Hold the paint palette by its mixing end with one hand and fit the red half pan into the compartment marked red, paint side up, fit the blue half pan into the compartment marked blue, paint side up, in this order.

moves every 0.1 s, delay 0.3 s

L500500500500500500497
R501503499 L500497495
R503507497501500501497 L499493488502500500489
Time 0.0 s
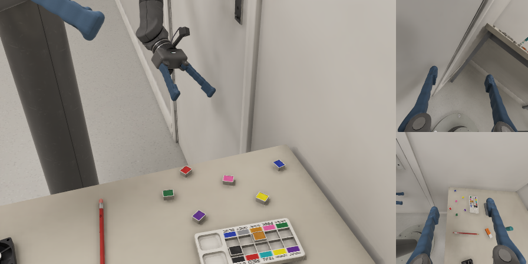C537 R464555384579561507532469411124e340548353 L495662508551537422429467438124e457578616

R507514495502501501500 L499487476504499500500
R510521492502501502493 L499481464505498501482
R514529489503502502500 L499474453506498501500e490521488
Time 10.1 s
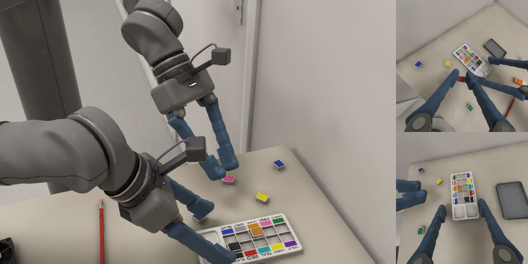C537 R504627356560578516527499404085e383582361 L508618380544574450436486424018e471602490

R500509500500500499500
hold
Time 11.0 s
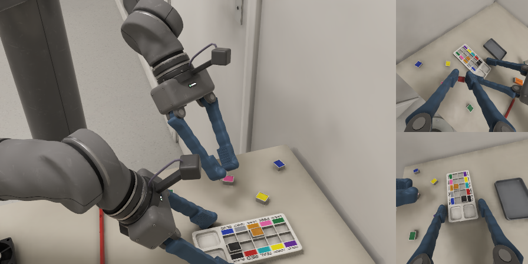C537 R504632355564575516525499403085e381585363 L508618380544575450436486424018e471602490

R500499500
R500493500
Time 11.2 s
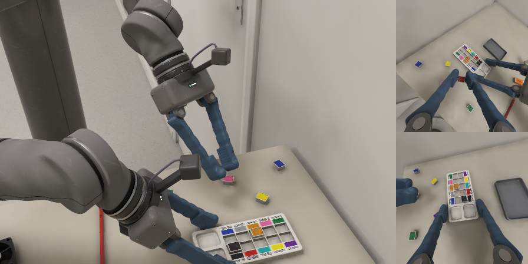C537 R504632355564575516525499403075e381585363 L508618380544575450436486424018e471602490

R500486500500498500500
R500482503500493501500
R498485507500486501500
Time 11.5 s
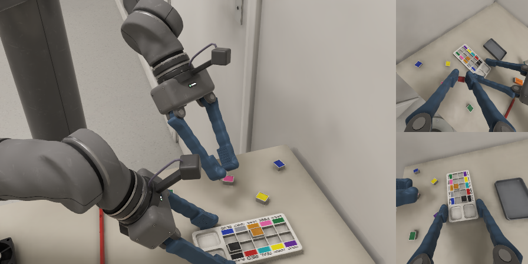C537 R504632355564575516525499403075e381585363 L508618380544575450436486424018e471602490

R497490513500481501500
R495495519500478501500
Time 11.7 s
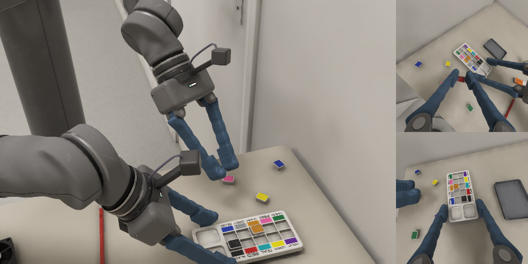C537 R504629355564575516526499403075e381585363 L508618380544575450436486424018e471602490

R495497523500478501500
R495498525500477501500
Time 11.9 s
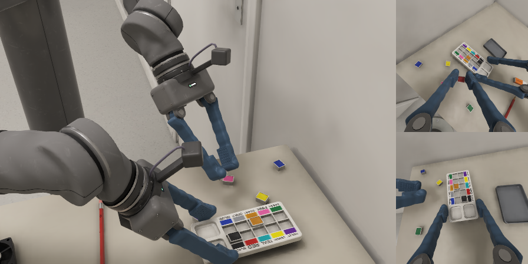C537 R504627356561576521533499406075e382583361 L508618380544575450436486424018e471602490

R494499525500478500500
R494500524501478499500
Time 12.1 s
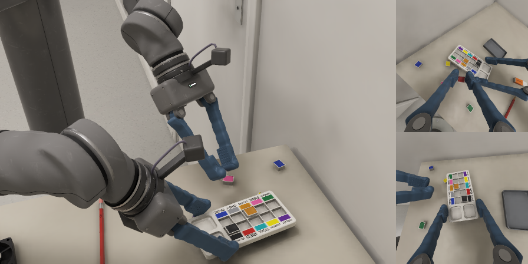C537 R503626360558576529545499411075e384581360 L508618380544575450436486424018e471602490

R495499521501481499500 L503502496499500501500
R496500517502484499500 L506505493
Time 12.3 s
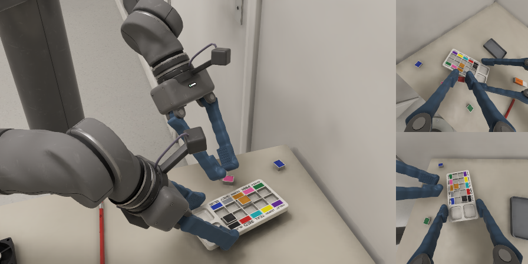C537 R502626364553577535556499417075e386579359 L508618380544575450436486424018e471602490

R498499513501488499500 L508506490499501502500e503496496
R498500509501492499500 L507506491e507495497
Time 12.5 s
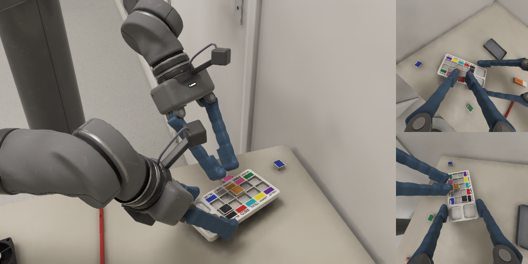C537 R501626367549576542566499425075e388578359 L508618380544574450436486424018e471602490

L506503494e507496499
R499500502501498500500 L503502497e504498500
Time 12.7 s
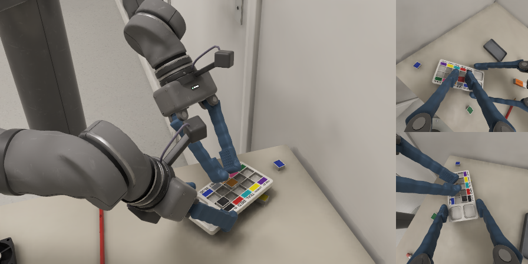C537 R501626370545576547572500431075e389577359 L509619379543575449436485424018e471602489

hold
hold
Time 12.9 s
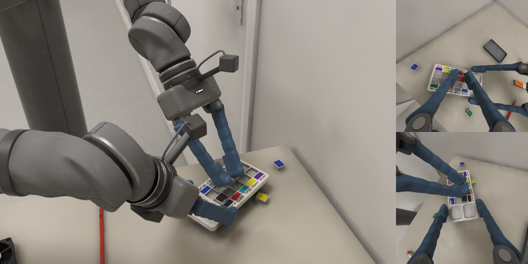C537 R501626372544575549575499434075e391577359 L510620378542575449436485425018e472601488

hold
L501502500499500502500
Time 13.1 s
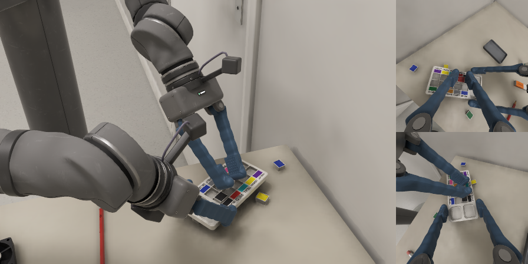C537 R500626372543575550576500435075e391577359 L511620377542575449436484425018e473600488

L501503501499500503500
L501505501499500505500
L501505501499500505500
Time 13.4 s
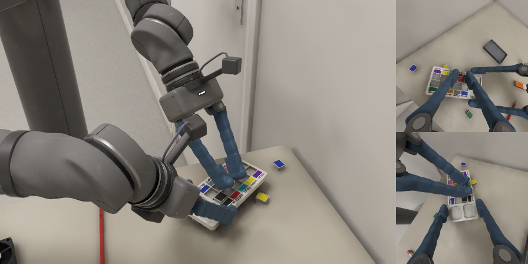C537 R500626372543575550576500435075e391577359 L511620377542575449436484425018e473600488

L501506501499500504500
L501506501
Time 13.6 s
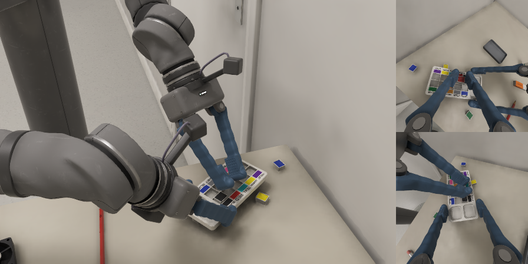C537 R500626372543575550576500435075e391577359 L511621377541575448436483425018e473600489

L501506501
L500506500
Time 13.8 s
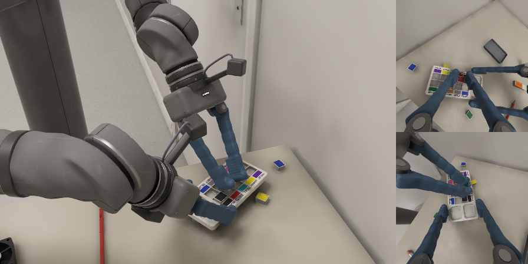C537 R500626372543575550576500435075e391577359 L511621377539576448437481425018e473600489

L500505500
hold
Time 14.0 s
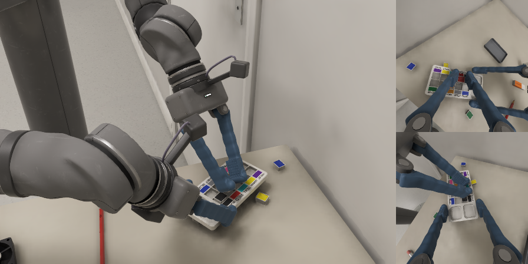C537 R500626372543575550576500435075e391577359 L511622377537576447437479425018e472601489

hold
hold
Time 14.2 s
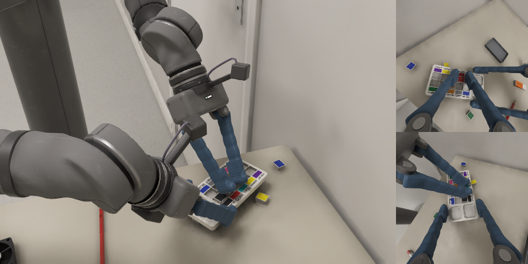C537 R500626372543575550576500435075e391577359 L511623378537576447437479425018e472601489

hold
L500501500500500500510
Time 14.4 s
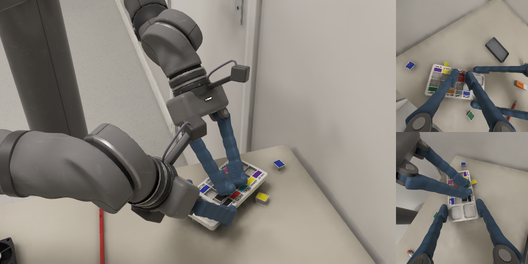C537 R500626372543575550576500435075e391577359 L511624378537576447437479425018e472601489

L500501500500500500507
hold
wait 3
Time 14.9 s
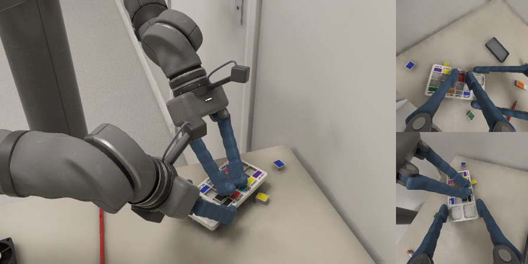C537 R500626372543575550576500435075e391577359 L511624378537576447437479425018e471601489

L500499500500499501500
L501495501501496502500
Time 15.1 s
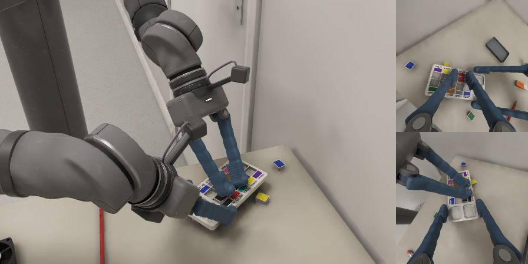C537 R500626372543575550576500435075e391577359 L511624378537576447437479425025e471601489

L503490503503490504503
L507486508506482506500e512480482
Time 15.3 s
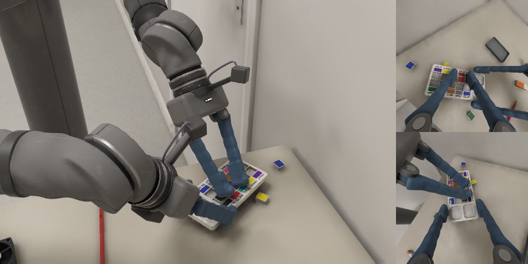C537 R500626372543575550576500435075e391577359 L511624378537576447437479425025e471601489

L513484514508474508505e518472478
L522488524510468508500e521468477
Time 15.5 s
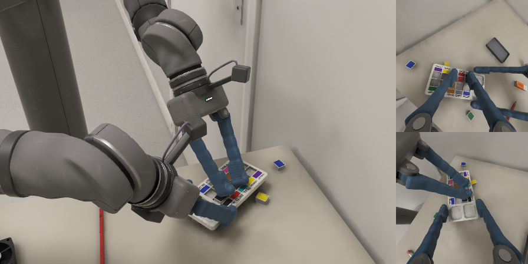C537 R500626372543575550576500435075e391577359 L512624378537577448439479424025e471601489

L529492531510463508500e520467478
L533497536511460507500
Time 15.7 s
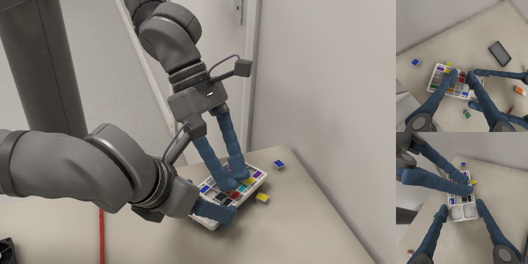C537 R500626372543575550576500435075e391577359 L513621379540580455448479417026e472599486

L535500537511459505503
L533505536510460502500
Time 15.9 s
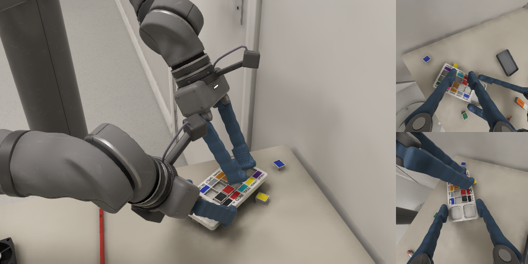C537 R500626372543575550576500435075e391577359 L516619383543584467465482408030e476594483

L529508532509464500500e508469480
L519507522507475499500e508476487
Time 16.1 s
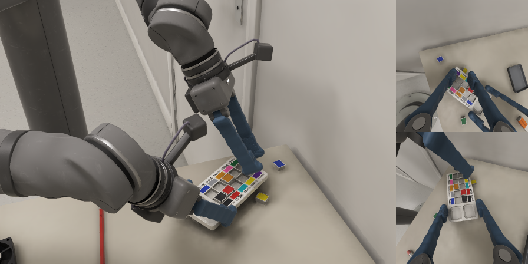C537 R500626372543575550576500435075e391577359 L522619389545587482488486402033e479589480

L511504511504486499500e511481494
L504502504502494499500e512487499
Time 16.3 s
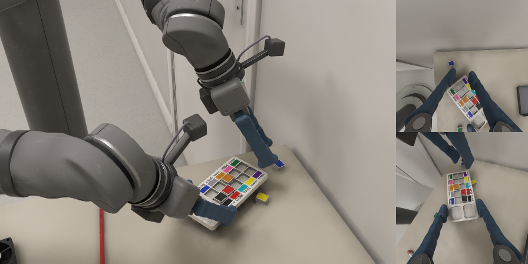C537 R500626372543575550576500435075e391577359 L528620395546589498510492401033e481584476

L505504505502492499500e509486497
L508508509503487498500e503483491
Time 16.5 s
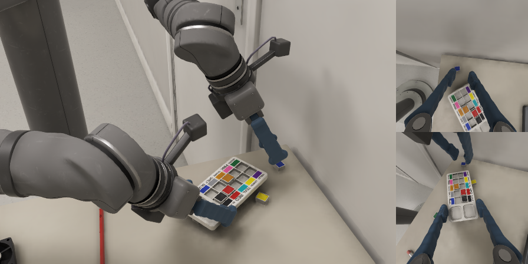C537 R500626372543575550576500435075e391577359 L531621398546588508525496403033e482579473

L509509511504485498500
L507509509503487498500
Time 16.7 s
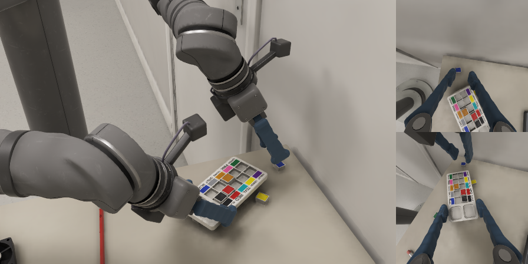C537 R500626372543575550576500435075e391577359 L531621399547588510528497404033e484577473

L505505506
L502503502501496499500
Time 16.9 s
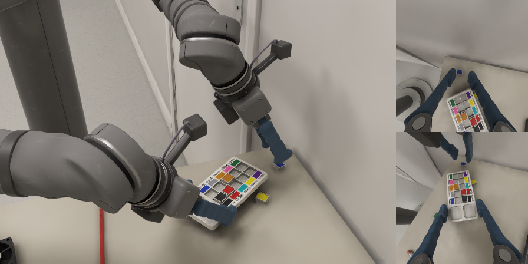C537 R500626372543575550576500435075e391577359 L533623400547587516535498406033e485574472

hold
hold
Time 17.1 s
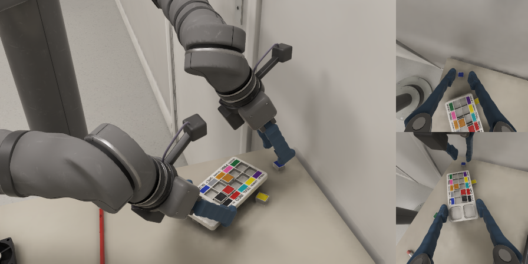C537 R500626372543575550576500435075e391577359 L534624402546586521542499409033e484571470

hold
hold
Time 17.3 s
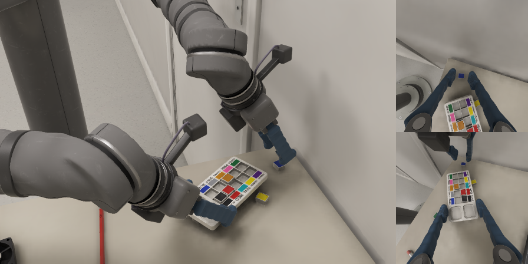C537 R500626372543575550576500435075e391577359 L534625402546586522544500410033e484571469

L501505501
L503511502
L505516503
L505518502
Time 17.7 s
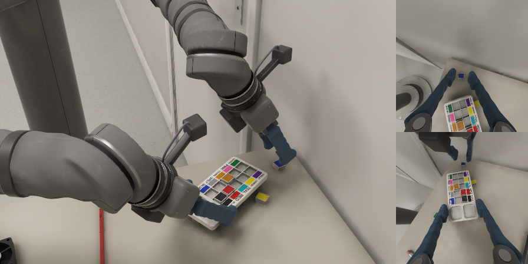C537 R500626372543575550576500435075e391577359 L534625402546586523544500410033e483570468

L505516502
L504513502
